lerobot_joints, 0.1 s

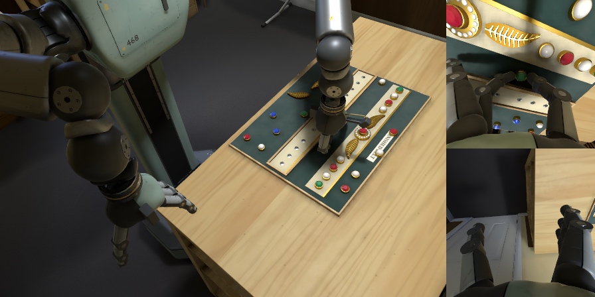R joints -39 136 40 106 -71 30 51, 510 -328 263, 0 0 -100, 0 100 0, 126, tips 0 -75 145, 23 74 147, 0 74 147, -23 74 147. L joints 101 27 -125 91 -59 8 -101, 558 184 29, 0 0 -100, 27 -96 0, 19, tips 0 20 144, 23 -98 133, 0 -17 146, -23 -98 133. Torso joints 722. Base. Camera 849 -377 822, -51 36 -78, 71 69 -15
{"right_j1.pos": -38.8, "right_j2.pos": 135.6, "right_j3.pos": 40.2, "right_j4.pos": 106.1, "right_j5.pos": -71.4, "right_j6.pos": 30.0, "right_j7.pos": 51.2, "right_grip.pos": 100, "right_thumb_x.pos": 0.0, "right_thumb_y.pos": -75.3, "right_thumb_z.pos": 145.1, "right_index_x.pos": 23.0, "right_index_y.pos": 73.6, "right_index_z.pos": 146.7, "right_middle_x.pos": 0.0, "right_middle_y.pos": 73.6, "right_middle_z.pos": 146.7, "right_ring_x.pos": -23.0, "right_ring_y.pos": 73.6, "right_ring_z.pos": 146.7, "left_j1.pos": 100.5, "left_j2.pos": 27.4, "left_j3.pos": -125.4, "left_j4.pos": 91.5, "left_j5.pos": -59.1, "left_j6.pos": 8.3, "left_j7.pos": -100.8, "left_grip.pos": 15, "left_thumb_x.pos": 0.0, "left_thumb_y.pos": 20.0, "left_thumb_z.pos": 144.4, "left_index_x.pos": 23.0, "left_index_y.pos": -98.1, "left_index_z.pos": 133.2, "left_middle_x.pos": 0.0, "left_middle_y.pos": -16.9, "left_middle_z.pos": 146.2, "left_ring_x.pos": -23.0, "left_ring_y.pos": -98.1, "left_ring_z.pos": 133.2, "t1.pos": 722.2, "forward.pos": 0.0, "left.pos": 0.0, "turn_left.pos": 0.0}

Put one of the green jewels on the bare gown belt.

{"right_j1.pos": -38.7, "right_j2.pos": 135.6, "right_j3.pos": 40.2, "right_j4.pos": 106.2, "right_j5.pos": -71.4, "right_j6.pos": 30.0, "right_j7.pos": 51.2, "right_grip.pos": 100, "right_thumb_x.pos": 0.0, "right_thumb_y.pos": -75.3, "right_thumb_z.pos": 145.1, "right_index_x.pos": 23.0, "right_index_y.pos": 73.6, "right_index_z.pos": 146.8, "right_middle_x.pos": 0.0, "right_middle_y.pos": 73.6, "right_middle_z.pos": 146.8, "right_ring_x.pos": -23.0, "right_ring_y.pos": 73.6, "right_ring_z.pos": 146.8, "left_j1.pos": 101.0, "left_j2.pos": 27.3, "left_j3.pos": -125.3, "left_j4.pos": 91.7, "left_j5.pos": -59.7, "left_j6.pos": 8.5, "left_j7.pos": -100.6, "left_grip.pos": 13, "left_thumb_x.pos": 0.0, "left_thumb_y.pos": 18.6, "left_thumb_z.pos": 143.8, "left_index_x.pos": 23.0, "left_index_y.pos": -101.0, "left_index_z.pos": 130.5, "left_middle_x.pos": 0.0, "left_middle_y.pos": -15.3, "left_middle_z.pos": 146.4, "left_ring_x.pos": -23.0, "left_ring_y.pos": -101.1, "left_ring_z.pos": 130.5, "t1.pos": 722.0, "forward.pos": -0.1, "left.pos": 0.1, "turn_left.pos": 0.0}
